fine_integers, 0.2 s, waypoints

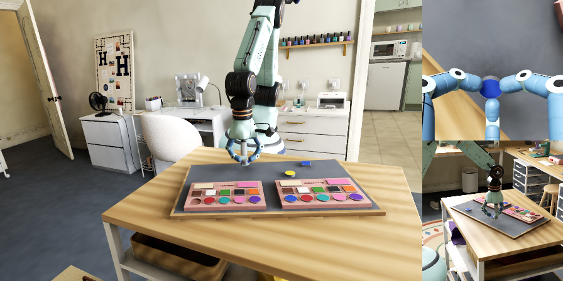R 22 -468 36, 0 0 -100, -66 -75 0, 24, tips 0 -22 132, 16 9 132, -18 10 132. Base. Camera 287 -1187 384, -44 84 -33, 89 44 -9
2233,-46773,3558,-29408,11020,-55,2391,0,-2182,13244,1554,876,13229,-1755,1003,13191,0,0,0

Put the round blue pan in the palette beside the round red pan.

1188,-51028,4426,-29606,10545,1,926,0,-1802,13018,1077,558,12930,-1337,755,12965,-2,13,-1
